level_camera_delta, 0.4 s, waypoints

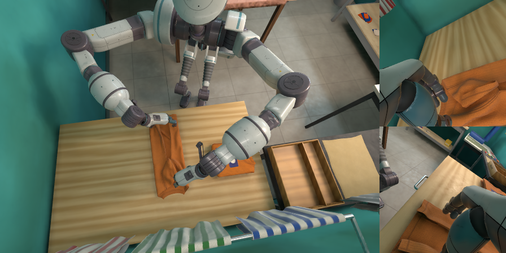R -138 980 358, -1 100 1, 99 1 17, 113, tips 21 -9 153, 30 125 155, 6 125 154. L 2 912 50, 0 100 0, 87 0 49, 27, tips 21 -34 153, 30 -81 154, 6 -82 155. Base. Camera 1814, 3 94 33, 100 -3 0

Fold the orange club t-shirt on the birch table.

R502520498500500500501t500500500i500500500m500500500 L500500500500500500501t500500500i500500500m500500500 B500500500
